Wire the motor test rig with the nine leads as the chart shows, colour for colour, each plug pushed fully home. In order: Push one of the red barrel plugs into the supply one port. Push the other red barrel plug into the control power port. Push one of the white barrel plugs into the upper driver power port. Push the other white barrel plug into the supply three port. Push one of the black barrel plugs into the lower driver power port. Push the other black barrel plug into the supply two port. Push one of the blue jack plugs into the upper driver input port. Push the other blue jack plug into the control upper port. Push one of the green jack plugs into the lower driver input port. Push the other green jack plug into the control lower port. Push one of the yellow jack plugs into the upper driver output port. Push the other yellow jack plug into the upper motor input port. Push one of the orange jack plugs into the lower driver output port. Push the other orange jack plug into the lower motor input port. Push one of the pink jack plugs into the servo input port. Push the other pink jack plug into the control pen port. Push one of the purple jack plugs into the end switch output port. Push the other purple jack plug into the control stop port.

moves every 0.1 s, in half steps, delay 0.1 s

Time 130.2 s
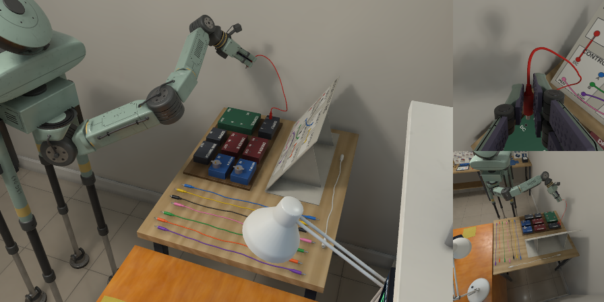C538 R523693636572563530540498408010e453681536

R502626494
R502624498
R504612504e510546494
R506594506e506536500
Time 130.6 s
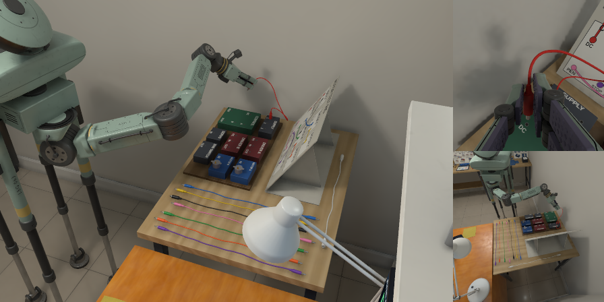C538 R524719636573561530540498408010e457693531

R510576506e504532502
R514564505
R516552505
R514544505500498500500
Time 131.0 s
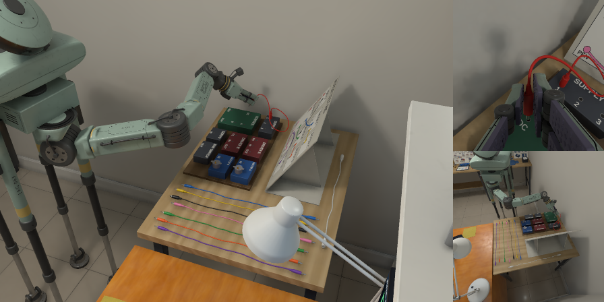C538 R526737638573562530540498408010e458700532

R510526504
hold
hold
hold
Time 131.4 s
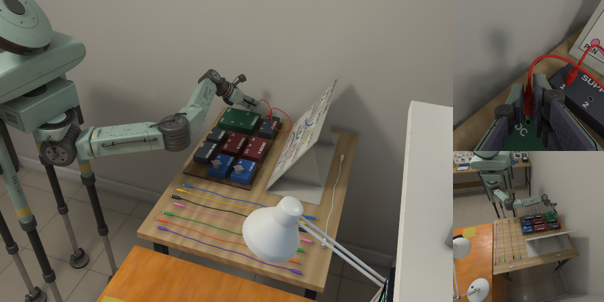C538 R528743639573562531540498409010e458704533

R500510500
R502518500
R502518500
R500514498
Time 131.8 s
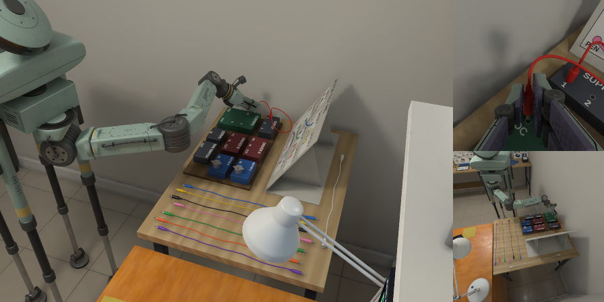C538 R529745638573562531540498409010e458705533

R500510498
R500510500
R498506500
R494504498
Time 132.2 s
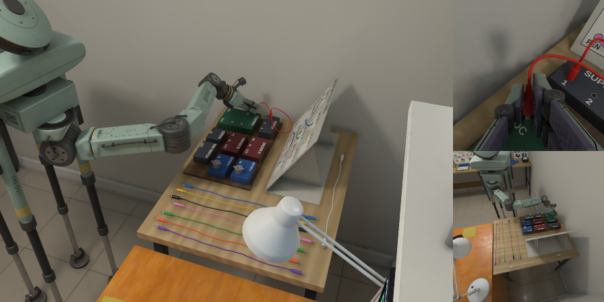C538 R529746638573561531540498409010e458706533

R490502496
R488500494
hold
hold
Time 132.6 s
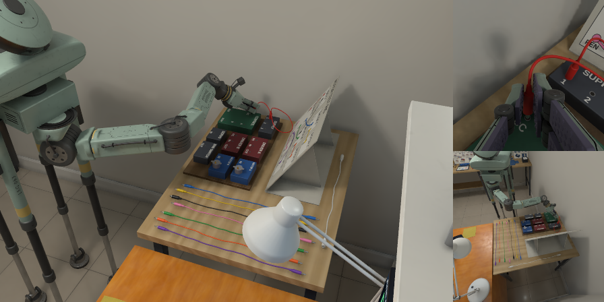C538 R527745638573561531540498409010e459706532

hold
R490502494
R484502493
R480504493
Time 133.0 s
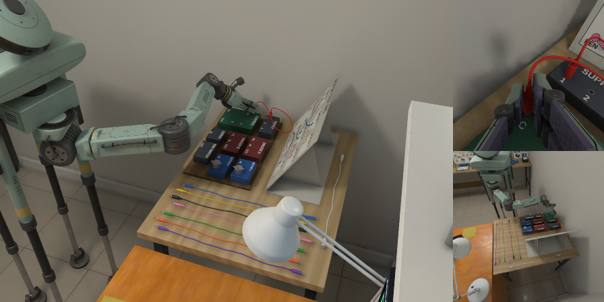C538 R527745637573561531540498409011e459705531

R482506495
R488508496
R492510498
R496512500
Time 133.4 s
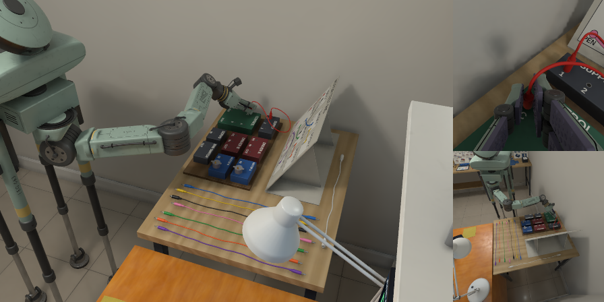C538 R524745636573560531540498409011e459705529

R498514500
R498518500
R500522500
R500522500
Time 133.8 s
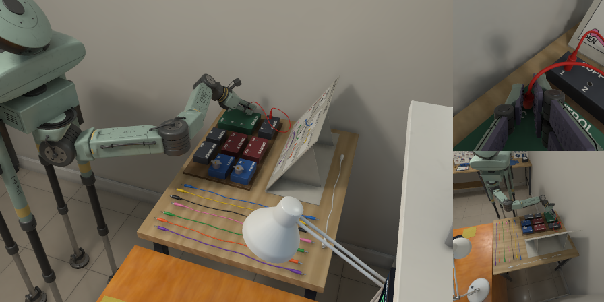C538 R524746636573560531540498409010e459706530

hold
hold
R498510500
R498506500500500502514
R498506500500500502510
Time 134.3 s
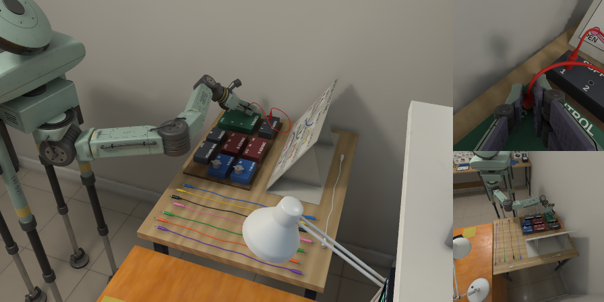C538 R524747636573561531540498409011e459706530

hold
hold
hold
hold
R482482491
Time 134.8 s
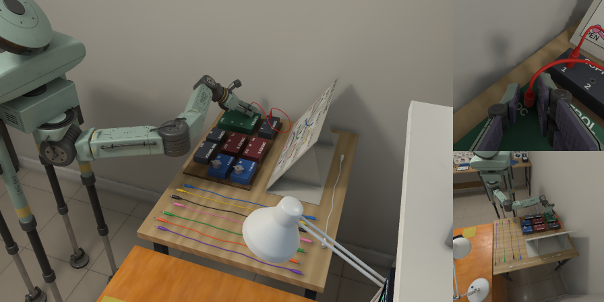C538 R524747637573561531540498409020e459706529

R463460481498500502500
R451446464494498504500
R448444446488494508500e490444446
R451444420482490513500e483438427
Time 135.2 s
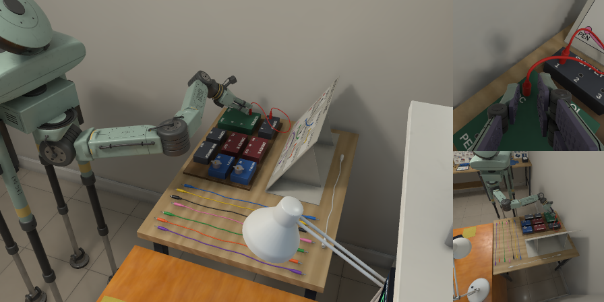C538 R517740632572563530541497409021e458702524

R456444400479488515500e477444413
R462452385477486517500e473458407
R470464383479484517500e467466407
R477474375479484517500e460474405
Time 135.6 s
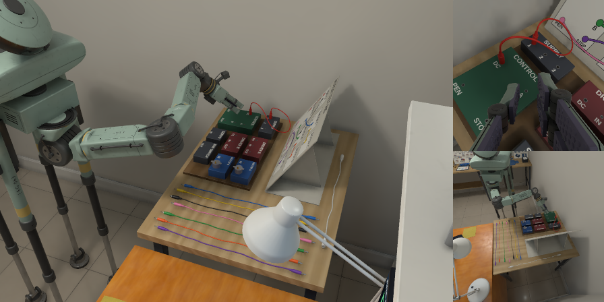C538 R508729612563573527549489414021e454690507

R483480373479484517500e459484411
R491488374479484519500e459494417
R497496378481484519500
R502500380483484517500
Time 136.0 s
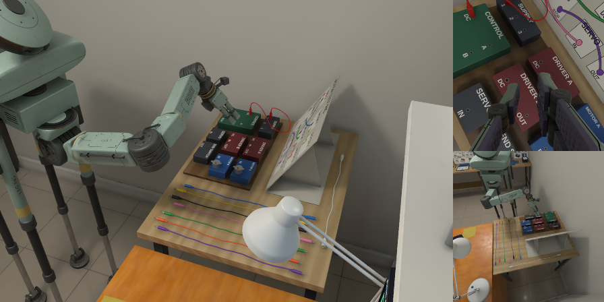C538 R504724584550584521561483423021e444687486

R505498378483482517500
R509500376483482519500
R515502375483484519500
R523504373485482519500
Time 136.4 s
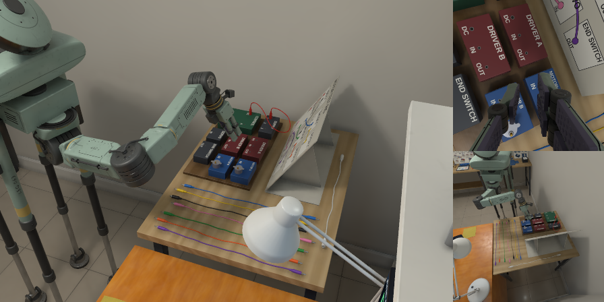C538 R505724558537591516573482434021e436688473

R527508377487482519500
R534516381487482519500
R538520383485482519500e500514496
R540520386487482517500
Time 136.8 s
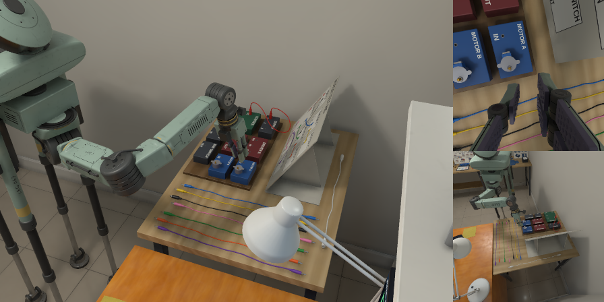C538 R511726530522597511583487446021e431690467

R544522382487482519500
R544524388489482518500
R544526398489482514500
R537522417490486512500
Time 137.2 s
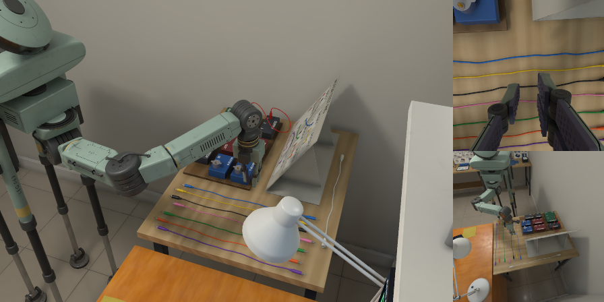C538 R520731506507600505591496459021e434692470

R528514443492492508500
R517506471
R508500492498498500500
R502500500
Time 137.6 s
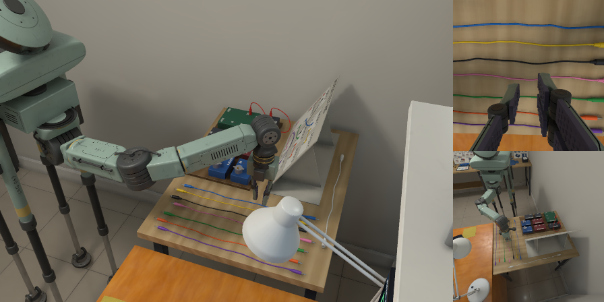C538 R526734492500600501594501466021e439692476

hold
hold
hold
B504501500
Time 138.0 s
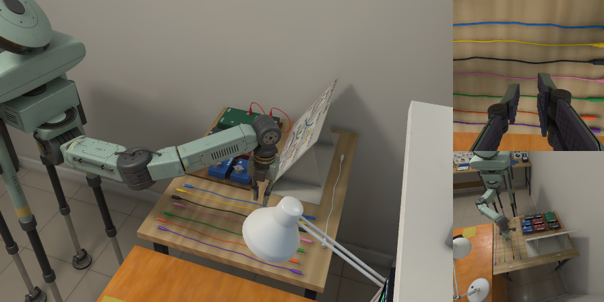C538 R526734492500600501594501467021e439692476

B515503500
B530505500
B544508500
B552510500
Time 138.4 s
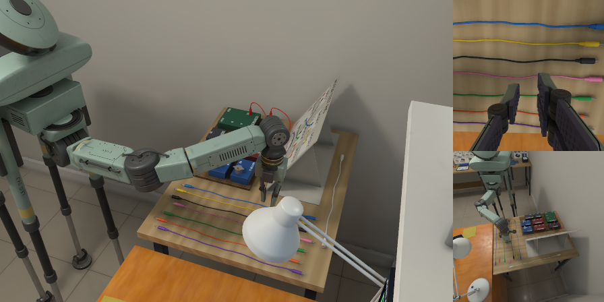C538 R534734489500600500594500467021e445692473

B554510500
B549509500
B541507500
B527505500
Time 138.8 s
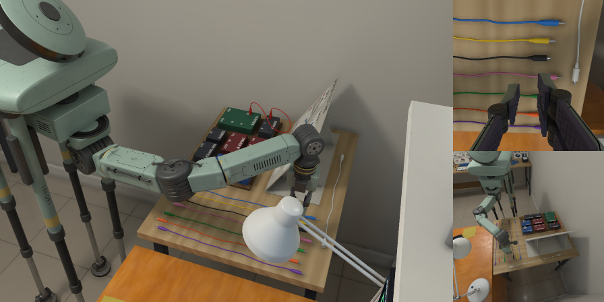C538 R555734480500600501594501467021e466692465

hold
hold
hold
hold
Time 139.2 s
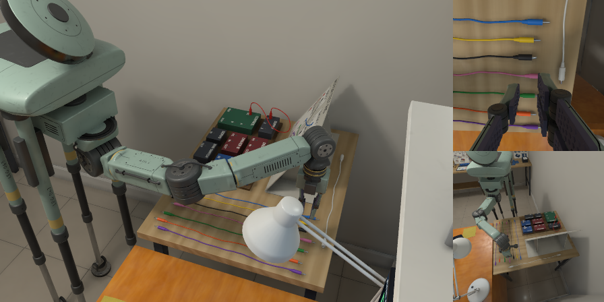C538 R559734478500600501594500467021e473692462

hold
hold
hold
hold
R520508493498498496500
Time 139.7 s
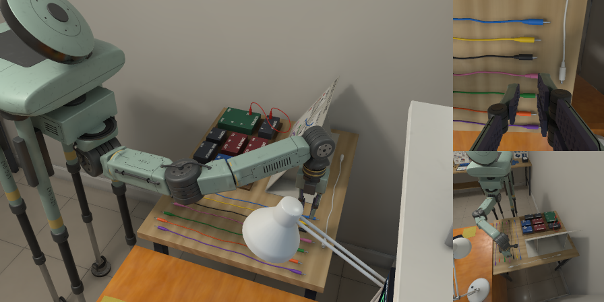C538 R559734478500600501594500467021e473692462

R542516486498498492500
R563532482496496488500
R573544477495496486500
R554554486496498490500
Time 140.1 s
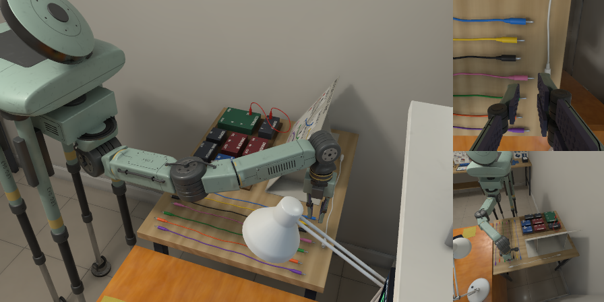C538 R568738475505600499595495469021e477694467

R528560497
R510558500498498496500
R502550498
R500532498
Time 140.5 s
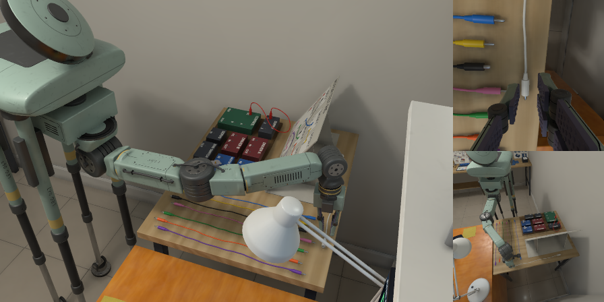C538 R575750474509600497595490470021e480700471

hold
hold
hold
R500514500500504500500
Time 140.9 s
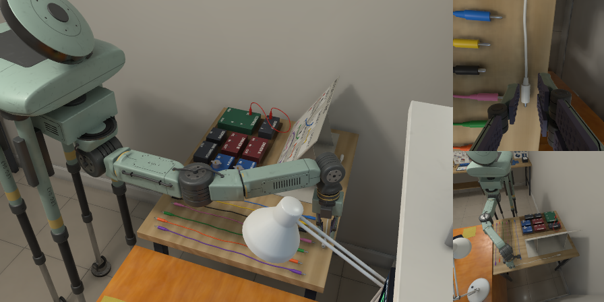C538 R575754474510599497595490470021e480702470

R500528500500506500500
R500534500
R502530498
R502518498
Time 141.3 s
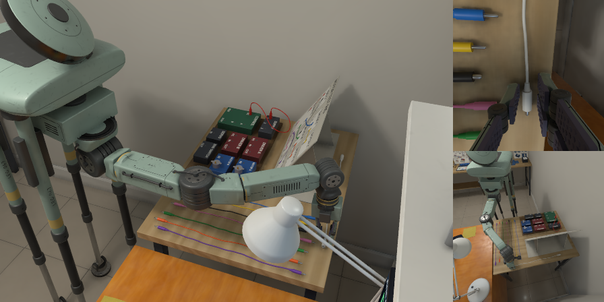C538 R575760474510599496594490468021e479704469

hold
hold
R500506500500500500479
hold
hold
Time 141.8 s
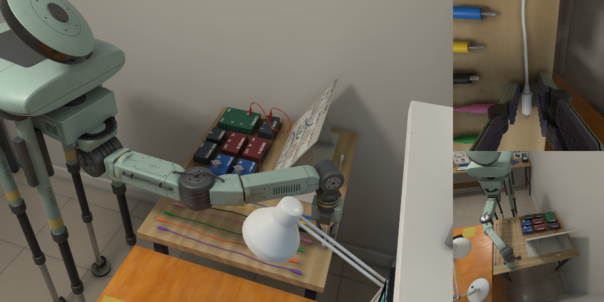C538 R575760473510599497594490468020e480705469

hold
hold
hold
hold
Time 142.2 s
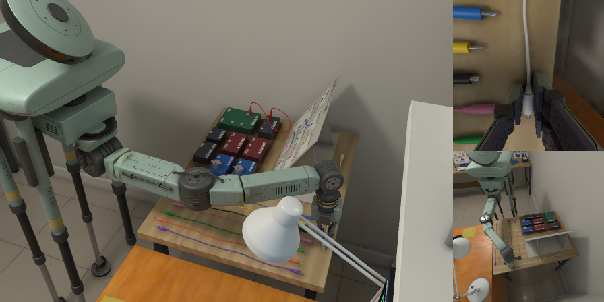C538 R575761474510599497594490468011e480705469

hold
R500474498500502498500
R498442496500506496500
R492408492502516490500
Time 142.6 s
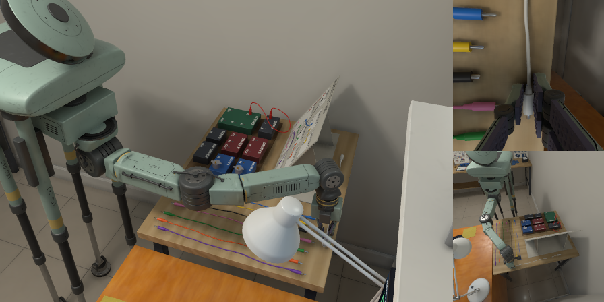C538 R575757473511599496594489467011e479704469

R488388488503528482500
R483376485507538476500
R481370487509542472500
R482368489511544472500
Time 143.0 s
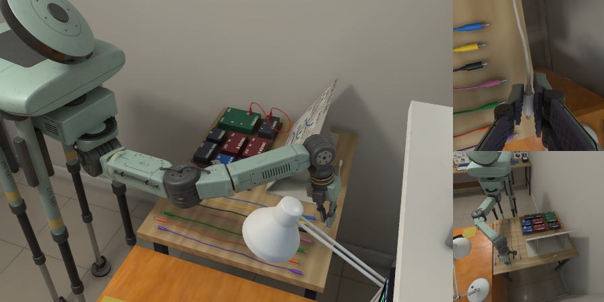C538 R572732471525597495581477446011e472693460

R480368491515544471500
R478376495517542471500e451458470
R474378497517540471500
R472378497519540471500
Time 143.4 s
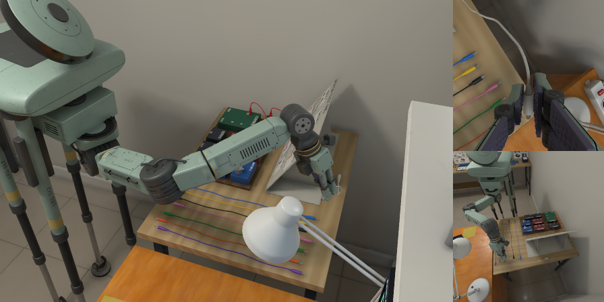C538 R567704469544589494552469420011e460682452

R472378497521538469500
R470378501525538469500e461482481
R466386511527536469500e473490485
R467420541525532473500e475494487
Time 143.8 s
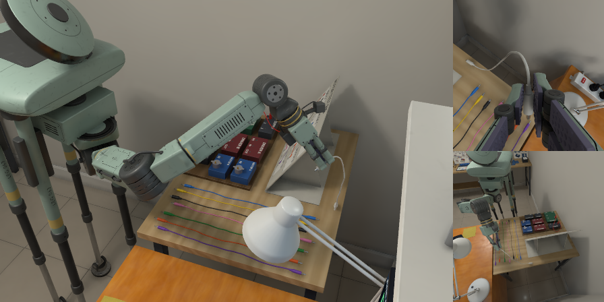C538 R561676469562578493519476405011e450674447

R469456573521526477500e494512490
R469484589519522479500e502518492
R469500591517518483500e502510496
R465510587516512487500
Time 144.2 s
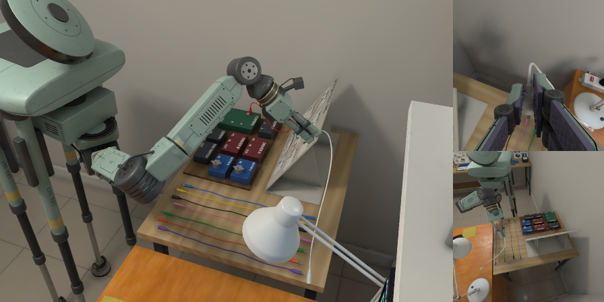C538 R553668485574567491497490401011e447675445

R459516584514510489500
R451522582510508492500
R447524574506504496500
R450522560
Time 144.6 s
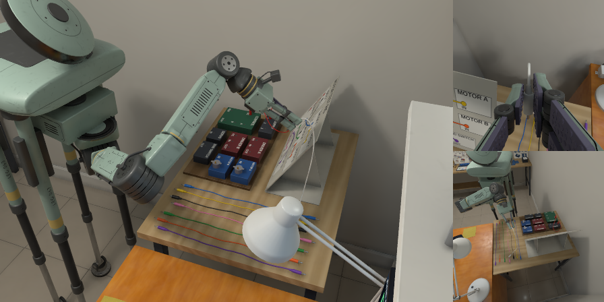C538 R543671503578561491489499401011e447675445

R460518544
R477512525
R492504508
hold
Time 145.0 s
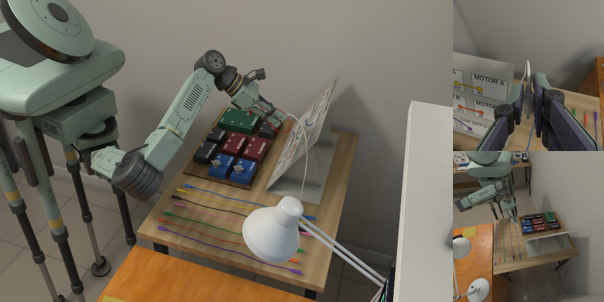C538 R536674511578561491489500401011e446673445

hold
hold
hold
hold
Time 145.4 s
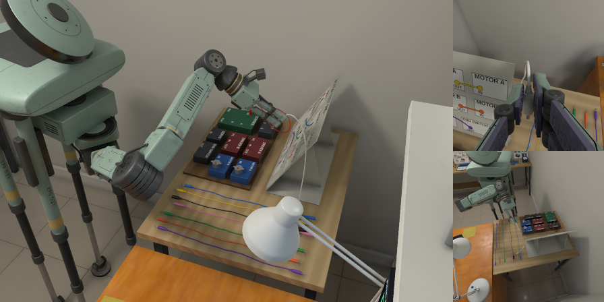C538 R536674511578562491489500401011e446673446

hold
hold
hold
B497500500
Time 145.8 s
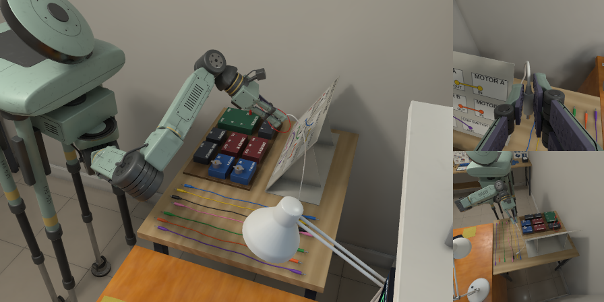C538 R536674511578562491489500401011e446673446

B488498500
B473496500
B459494500
B451493500
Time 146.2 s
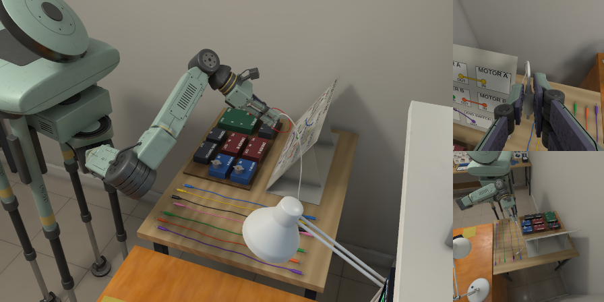C538 R529675514578562491489500401011e441673448

B452493500
B460494500
B474496500
hold
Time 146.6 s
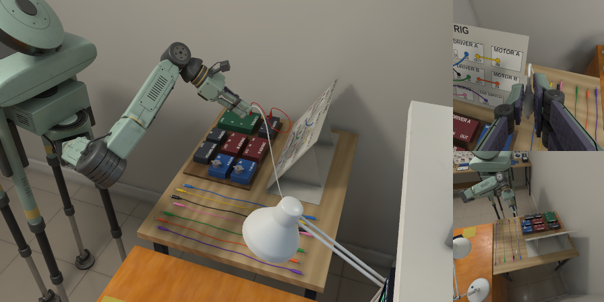C538 R511674523578561491489500401011e423673456

R504504498
hold
hold
hold
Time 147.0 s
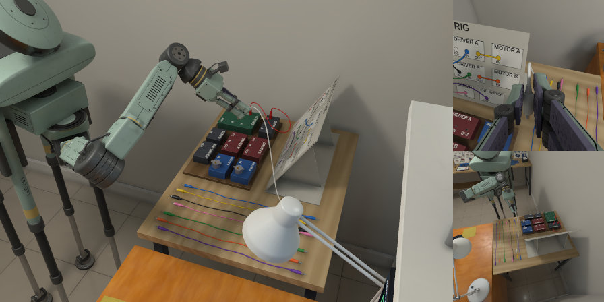C538 R511675523578562491489500401011e420673457

hold
hold
hold
hold
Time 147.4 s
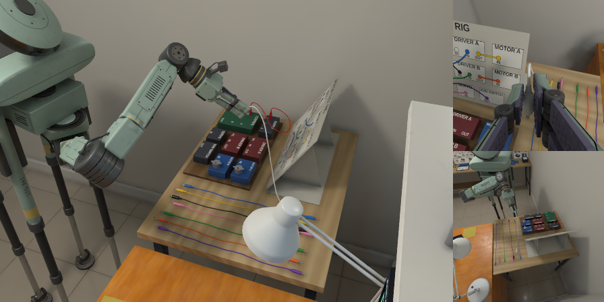C538 R511674523578562491489500401011e420673457

hold
R501512518494504502500e525500517
R502524542486506505500e549496538
R503540570478510509500e563470568
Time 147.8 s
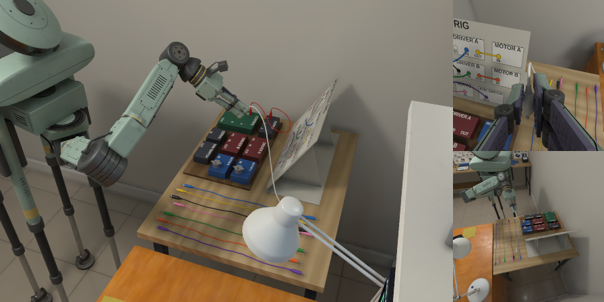C538 R510676526577562488487497401011e422673459

R501550590472514511500e566446596
R496554602470518509500e560436616
R492558604474518507500e557444626
R496560602486516503500
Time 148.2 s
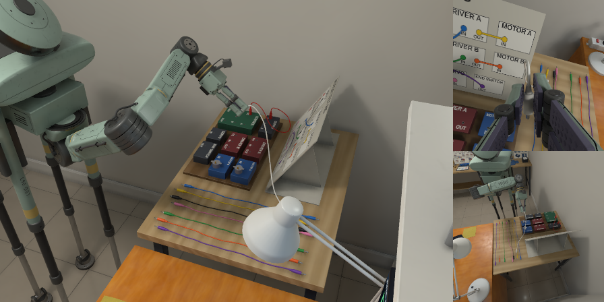C538 R510687546570563467477476406011e436664478

R504566604496514500500
R510570598506514496500
R514572596512514492500
R518574595516514489500
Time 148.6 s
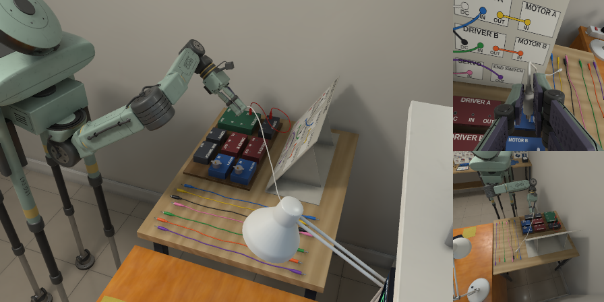C538 R512702568566561457465475410011e449662503

R524578597518514489500
R531580587518512489500
R539582573520512489500
R552580546518512489500
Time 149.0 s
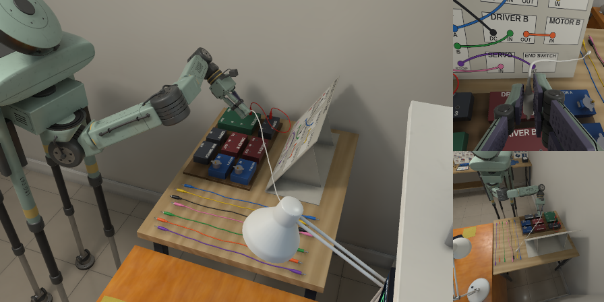C538 R517719588566561457454488412011e458673524

R559574520512508492500
R552568502508504496500
R538560495
R530556491
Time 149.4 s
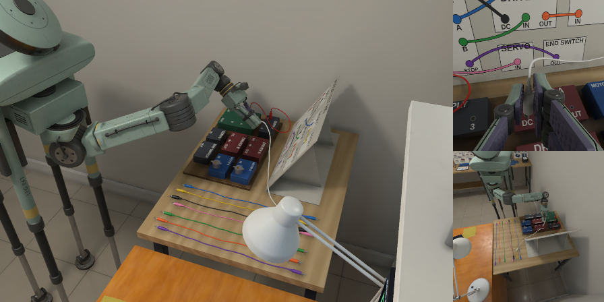C538 R528735592566561457448497415011e462684532

R522548489
R512530492502500500500
hold
hold
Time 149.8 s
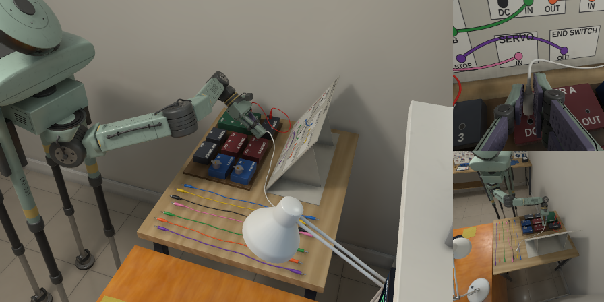C538 R532743590567561458448498415011e464690532

hold
R500506498
R498510494
R498512494
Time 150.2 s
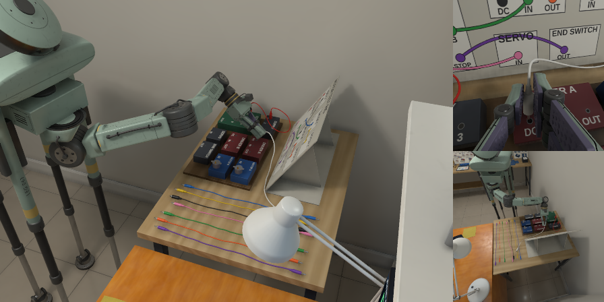C538 R532744590567561458448498415011e464690531

R498510498
R498508500
R498506500
R496504500
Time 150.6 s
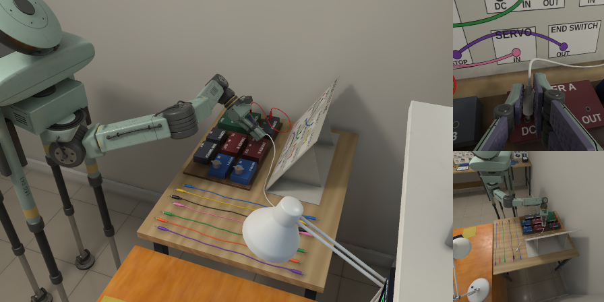C538 R532745589567561458448498415011e464691531

R494500502
R490500502
R490498504
R492500502
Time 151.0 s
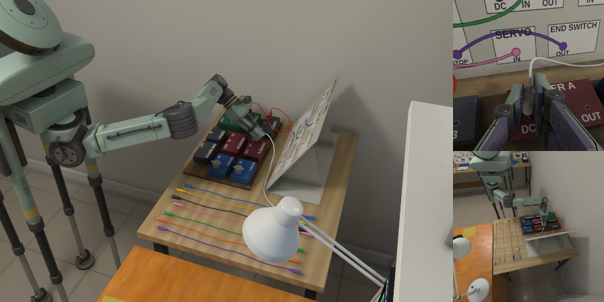C538 R531745590567561458448499415011e464691531

R494502502
hold
hold
hold
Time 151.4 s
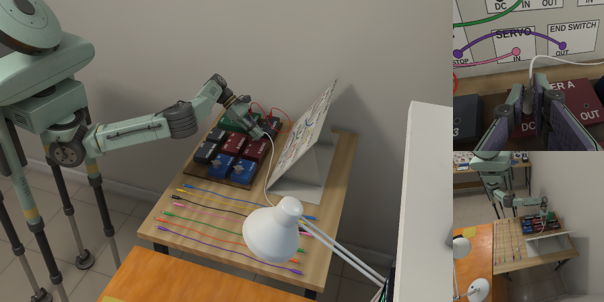C538 R530745590567561458448499415011e464690531

R492500504
R486500507
R482502509
R484504509
